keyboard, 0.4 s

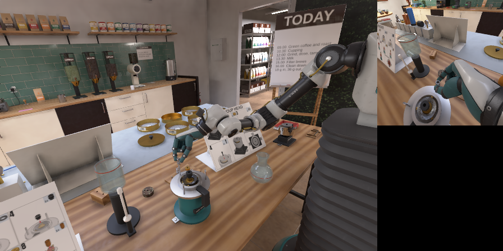R -66 373 588, -32 79 -53, -85 0 52, 3, tips 15 34 124, 16 59 125, 6 44 70, -10 40 62, -22 40 56. Base. Camera 1380, -3 37 93, 100 7 0

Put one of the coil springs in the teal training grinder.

> f10 x3
